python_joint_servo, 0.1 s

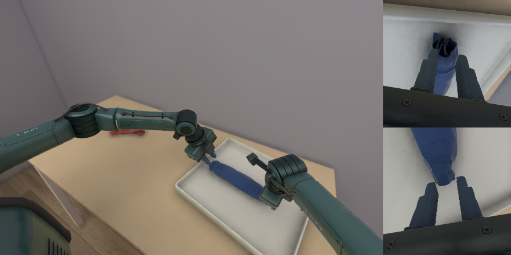R joints 104 57 -112 97 -101 61 -37, 562 -315 66, 42 -1 -91, 90 -16 41, 26. L joints 87 3 -90 64 76 -64 -38, 597 -89 67, 36 -28 -89, 90 -14 41, 24. Torso joints 277. Base. Camera 149 -271 548, 70 42 -58, 52 -85 1
right.servo_j([1.820, 0.996, -1.961, 1.696, -1.763, 1.056, -0.637])
right.gripper.move(0.026)
left.servo_j([1.524, 0.044, -1.562, 1.115, 1.321, -1.124, -0.657])
left.gripper.move(0.024)
torso.move(0.277)
base.move(0.000, 0.000, 0.000)

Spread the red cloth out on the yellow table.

right.servo_j([1.898, 0.964, -1.939, 1.599, -1.558, 1.212, -0.773])
left.servo_j([1.590, 0.008, -1.513, 0.994, 1.488, -1.267, -0.767])
